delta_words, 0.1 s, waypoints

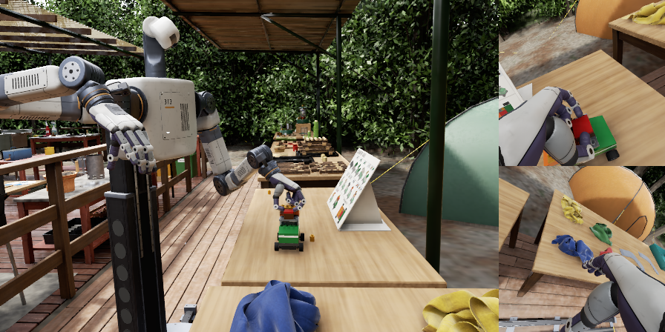R -259 112 803, 0 100 0, 88 0 -47, 96, tips 15 -12 123, 21 106 124, 4 106 125, -13 107 122, -28 104 102. L 118 346 1220, -6 93 -35, -99 0 17, 16, tips 17 -25 108, 19 -66 109, 6 -45 63, -10 -43 56, -22 -42 51. Base. Camera 468, -1 15 99, 100 4 0

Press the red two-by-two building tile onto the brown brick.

R right 0 L up 7 tipaway 0 open 7t500506500i500492499m500500501r500500501l500500500 B500500500
